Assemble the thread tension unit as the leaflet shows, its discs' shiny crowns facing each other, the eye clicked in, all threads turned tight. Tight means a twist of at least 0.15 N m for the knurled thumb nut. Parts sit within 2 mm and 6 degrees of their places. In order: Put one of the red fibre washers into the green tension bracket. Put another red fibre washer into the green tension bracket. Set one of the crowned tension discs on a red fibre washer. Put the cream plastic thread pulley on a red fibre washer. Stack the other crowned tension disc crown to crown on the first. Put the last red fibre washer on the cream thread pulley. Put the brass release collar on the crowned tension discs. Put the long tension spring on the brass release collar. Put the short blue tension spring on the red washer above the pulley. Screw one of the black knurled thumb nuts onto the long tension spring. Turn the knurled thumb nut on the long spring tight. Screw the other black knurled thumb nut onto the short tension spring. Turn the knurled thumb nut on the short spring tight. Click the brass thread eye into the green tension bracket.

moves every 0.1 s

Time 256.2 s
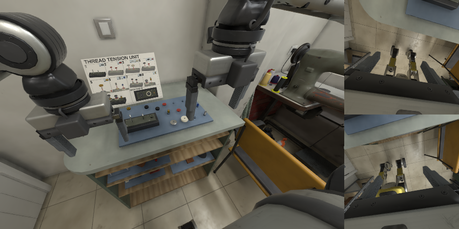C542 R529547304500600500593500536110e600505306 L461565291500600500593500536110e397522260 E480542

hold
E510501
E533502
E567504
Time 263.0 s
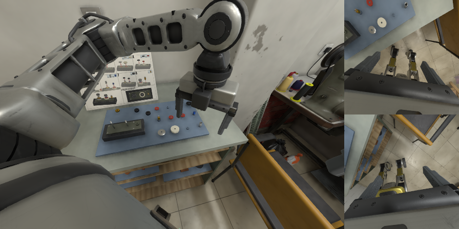C545 R578546260500600500587500452110e625504207 L524564304500600500588500452110e459521333 E530545

R501500499 B500500447
B500500454
B500500469
hold
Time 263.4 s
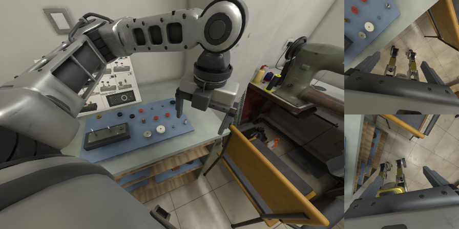C545 R578546260500600500587500452110e625504207 L524564304500600500588500452110e459521333 E530545

R499500501 L499500501
hold
hold
hold
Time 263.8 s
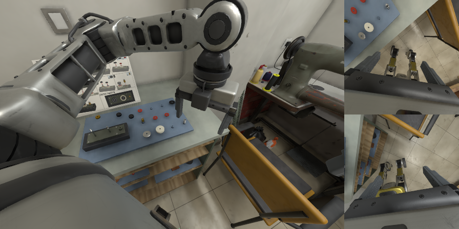C545 R578546260500600500587500452110e625504207 L524564304500600500588500452110e459521333 E530545

hold
L500500502
L499501507499502499500
L499503513499504499500
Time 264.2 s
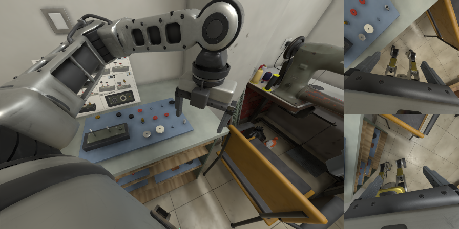C545 R578546260500600500587500452110e625504207 L524564306501600499587498450110e458522333 E530545

L498504519499505498500
L496505525498506498500
L493507530498507498500e479505499
L489509535499509497500
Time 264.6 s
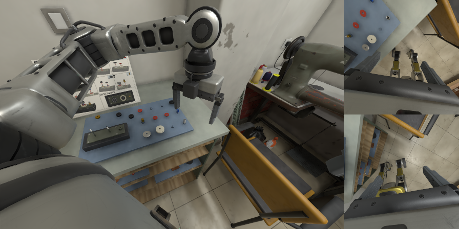C545 R578546260500600500587500452110e625504207 L521567318504600496581495442110e451525333 E530545

L485511540500510497500
L480514544500510497500
L474516546500511498500e468508493
L468517546501512498500
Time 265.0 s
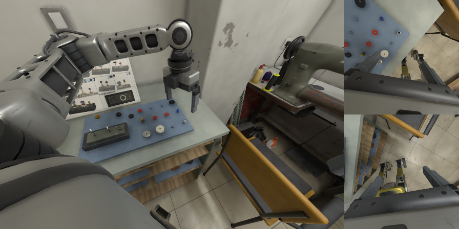C545 R578545260500600500587500451110e625503207 L511572337507600495570491430110e438528331 E530545

L462518546502512498500
L456520544503512500500
L452520540503512501500
L450519536503511501500
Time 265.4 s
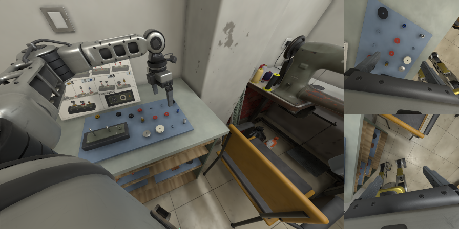C545 R578545260500600500587500452110e625503207 L491581355507600497557493418110e424533326 E530545

L448518531503511502500e474502485
L449517526502510503500
L452515520502509503500
L457513515502508503500
